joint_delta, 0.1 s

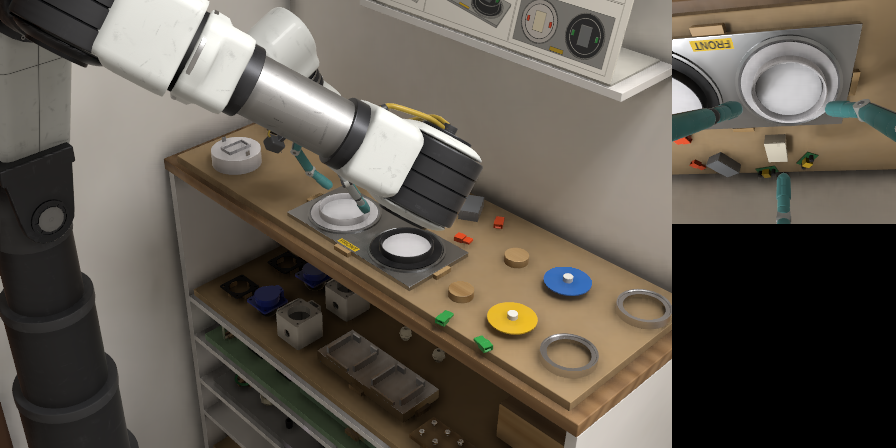R joints 51 37 -88 127 26 -94 33, 494 -75 933, 44 -6 -90, 53 83 20, 94, tips 0 -53 199, 46 27 200, -46 26 200. Torso joints 496. Base. Camera -375 -1000 1688, 56 63 -55, 74 -67 -2

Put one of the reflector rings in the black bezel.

R524556544502578530451501t500500500i500500500m500500500 B500500500
